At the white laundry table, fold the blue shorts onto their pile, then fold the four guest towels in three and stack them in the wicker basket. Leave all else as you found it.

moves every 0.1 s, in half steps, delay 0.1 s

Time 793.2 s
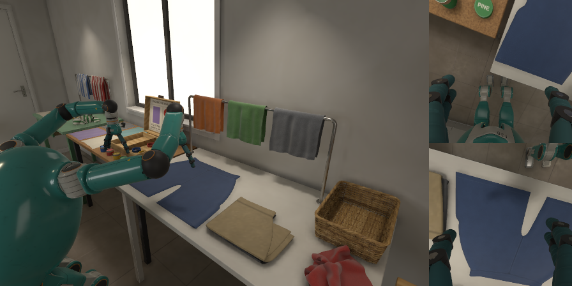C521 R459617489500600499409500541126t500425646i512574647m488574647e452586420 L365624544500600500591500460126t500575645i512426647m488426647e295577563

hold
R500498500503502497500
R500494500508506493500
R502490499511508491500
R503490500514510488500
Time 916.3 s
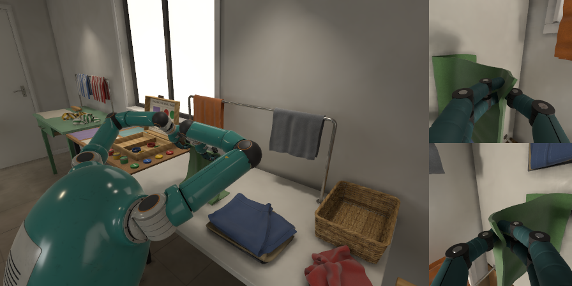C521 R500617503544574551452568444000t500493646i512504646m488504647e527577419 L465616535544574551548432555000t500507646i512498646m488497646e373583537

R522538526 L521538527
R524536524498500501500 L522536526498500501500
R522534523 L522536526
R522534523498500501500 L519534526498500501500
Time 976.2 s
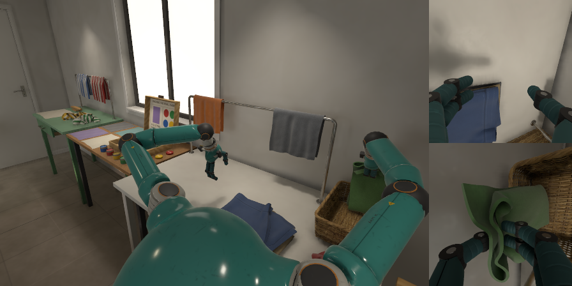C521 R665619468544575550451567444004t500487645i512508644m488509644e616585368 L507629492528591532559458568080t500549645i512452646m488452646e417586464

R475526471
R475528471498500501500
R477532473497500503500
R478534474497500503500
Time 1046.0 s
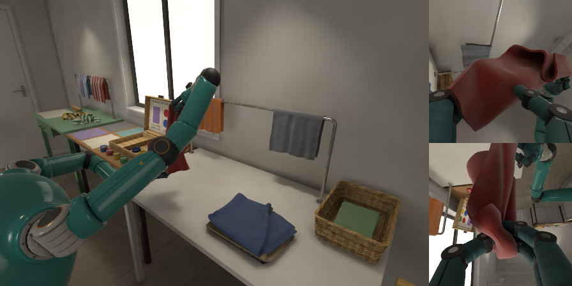C521 R463556490443557559429500430000t500493642i512508645m488512647e463570409 L446619493587455521456411489039t500528645i512472646m488472647e335630522

L503508500t500495500i500508500m500508500
L503506500t500495500i500504500m500505500
L503506500t500495500i500508500m500505500
L501506502t500495500i500504500m500505500
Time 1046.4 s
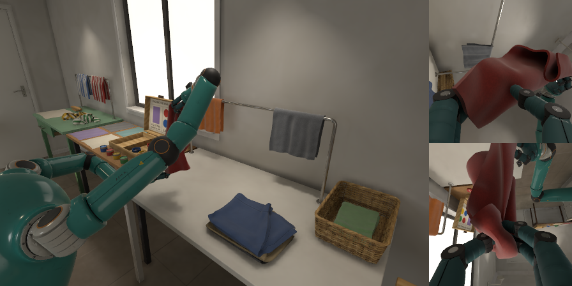C521 R463556490443557559429500430000t500493642i512508645m488512647e463570409 L446620493587455521456411490026t500522645i512479646m488479647e336631522

L503506503t500495500i500504500m500505500
L504506502t500495500i500505500m500505500
L503506500t500495500m500505500
L503506500t500495500i500505500m500505500
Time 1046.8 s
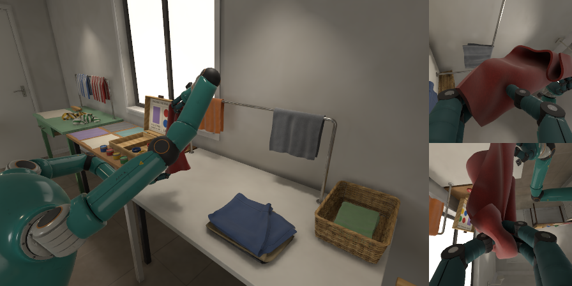C521 R463556490443557559429500430000t500493642i512508645m488512647e463570409 L447622493587455521456411489015t500516645i512484646m488485647e336632522

L503506500t500495500i500505500m500505500
Lt500495500i500505500m500505500
Lt500495500i500505500m500505500
Lt500495500i500505500m500505500
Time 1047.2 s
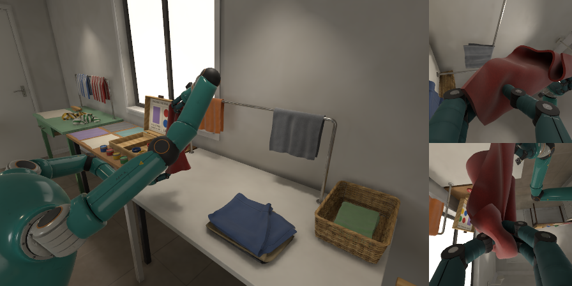C521 R463556490443557559429500430000t500493642i512508645m488512647e463570409 L447623493587455521456411489004t500510645i512490647m488490647e337633521

Lt500495500i500505500m500505500
Lt500495500i500505500m500506500
Lt500494499i500506499m500506499
Lt500498499i500507499m500507499
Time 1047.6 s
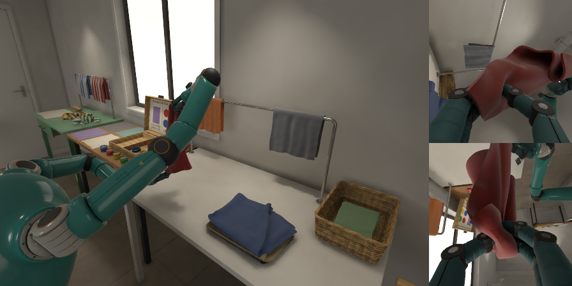C521 R463556490443557559429500430000t500493642i512508645m488512647e463570409 L447623493587455521456411490000t500508647i512493648m488493648e337633521

Lt500488495i500509496m500510496
Lt500476486i500518490m500519490
Lt500465477i500526484m500527484
Lt500465476i500527484m500528483
hold
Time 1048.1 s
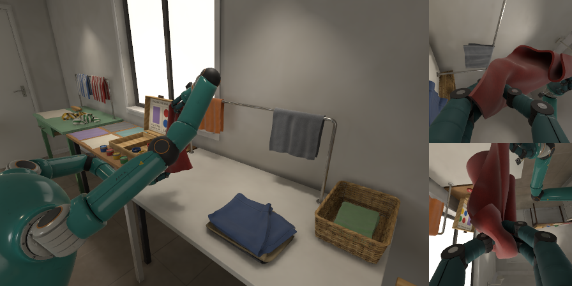C521 R463556490443557559429500430000t500493642i512508645m488512647e463570409 L447623493587455521456411489000t500506646i512495647m488496647e337633521

Lt500467477m500527484
hold
hold
hold
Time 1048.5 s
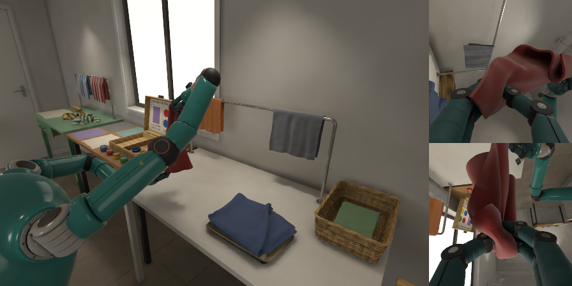C521 R463556490443557559429500430000t500493642i512508645m488512647e463570409 L447623493587455521456411489000t500506646i512495647m488496647e337633521

R504502499500504500500 L495490504500498503500e498484504
R509506498500510500500 L492482507498496507500
R513510497500516500500 L489476509497494508500
R515510495500518500500 L488474510497492508500
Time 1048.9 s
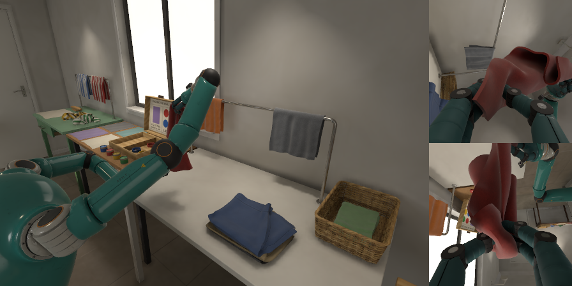C521 R464557490446557561425500434000t500493642i512508645m488512647e465571407 L446620494588458523459409490000t500506646i512495647m488496647e336630522

R515512495500518500500e527516464 L486470512495492510500
R513514497500518500500e526514462 L485466513495492510500
R513514497501520502500 L485462513496490511500
R516512497501522502500 L485462516495490512500
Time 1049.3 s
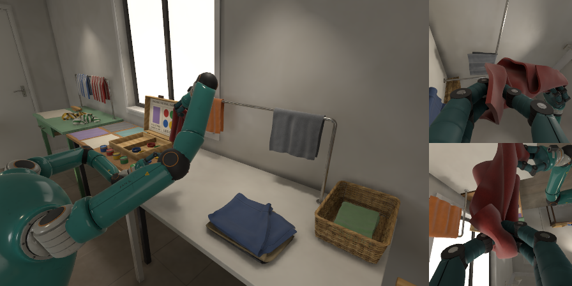C521 R467559490455558568416500445000t500493642i512508645m488512647e471576400 L443613497589465529466406490000t500506646i512496647m488496647e333624524

R517518496498524501500 L483460514495490512500
R513518497500524500500 L483456514495488512500
R511520498500524500500 L483454514495488515500e491442505
R514522498500526500500 L483452514495490515500e487438503
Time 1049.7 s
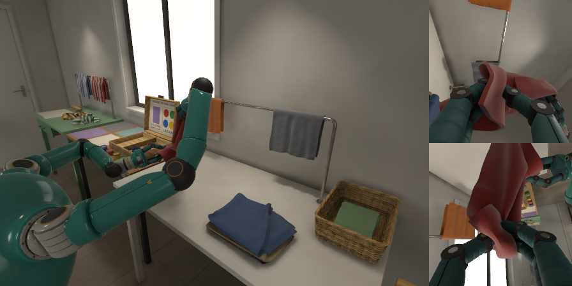C521 R471563489468557576408500461000t500493642i512508645m488512647e476579392 L439605500589475538477403491000t500506646i512496647m488496647e331615526

R511522498500528500500 L482452516493488514500e490442501
R507522499500526500500t500523486 L482450516493488514500e490442498
R507524499500526500500 L483450514492488515500
R507522499500526500500 L483446514489486515500
